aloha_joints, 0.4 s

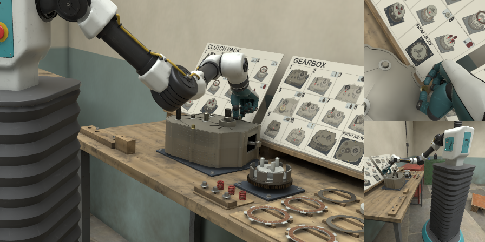R joints 17 43 80 36 -63 7, 501 -541 116, -1 -1 -100, 97 -24 -1, 5, tips 17 32 106, 18 62 108, 6 43 73, -10 40 63, -21 39 57. Torso joints 453. Base. Camera -1283 -744 534, 95 21 -23, 22 -97 3
[0.290, 0.751, 1.396, 0.630, -1.096, 0.128, 0.05, 0.017, 0.032, 0.106, 0.018, 0.062, 0.108, 0.006, 0.043, 0.073, -0.010, 0.040, 0.063, -0.021, 0.039, 0.057, 0.453, 0.000, 0.000, 0.000]

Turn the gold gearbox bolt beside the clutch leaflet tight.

[0.430, 0.808, 1.192, 1.068, -1.174, -0.595, 0.06, 0.017, 0.033, 0.106, 0.018, 0.062, 0.108, 0.006, 0.043, 0.074, -0.010, 0.040, 0.066, -0.021, 0.039, 0.058, 0.453, 0.000, 0.000, 0.000]
